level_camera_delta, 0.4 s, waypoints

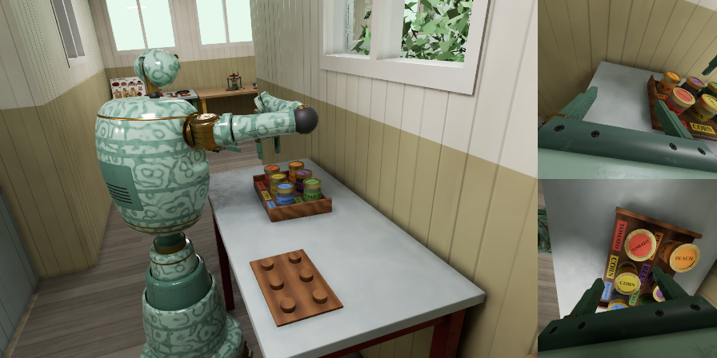R -28 466 1353, 1 100 0, 74 -1 67, 84. L -184 491 1556, 91 34 23, 24 -1 -97, 100. Base. Camera 662, -2 40 92, 100 6 0

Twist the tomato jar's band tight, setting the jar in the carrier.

R497477481499500500500 L500500500500500500500 B500500500
